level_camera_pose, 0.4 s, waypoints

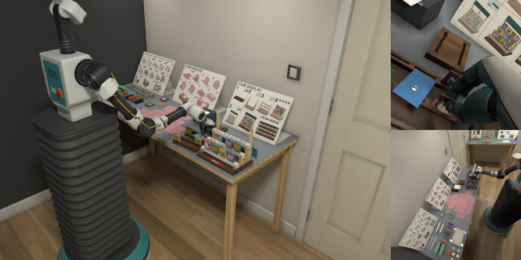R 52 928 1711, -7 99 13, 65 -5 76, 0, tips 15 41 124, 24 54 125, 7 54 126, -10 40 64, -22 39 58. Base. Camera 1798, 0 47 88, 100 0 0
R513732678493599513565495576000t500500500i500500500m500500500r500500500l500500500 B500500500

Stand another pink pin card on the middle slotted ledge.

R513731678t500508498i499496499m499495498r500500497l501500497
